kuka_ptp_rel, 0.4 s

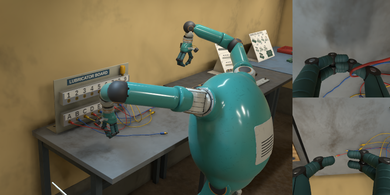R joints 105 77 -63 98 108 -106 -41, 452 -277 303, 5 0 -100, 1 100 0, 24, tips 0 -21 129, 12 20 130, -12 20 130. L joints 93 86 -97 107 102 -64 -145, 429 343 47, -1 -10 -100, 100 -2 -1, 0, tips 0 -2 124, 12 5 127, -12 6 127. Torso joints 472. Base. Camera -704 1385 861, 61 -70 -36, -74 -67 5

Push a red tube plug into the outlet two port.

R: PTP_REL {A1 0.00, A2 -0.05, A3 -0.02, A4 -0.05, A5 -0.02, A6 -0.01, A7 -0.01}
R: GRIP(24.2)
L: PTP_REL {A1 1.35, A2 9.02, A3 1.82, A4 9.28, A5 0.48, A6 -3.26, A7 -2.06}
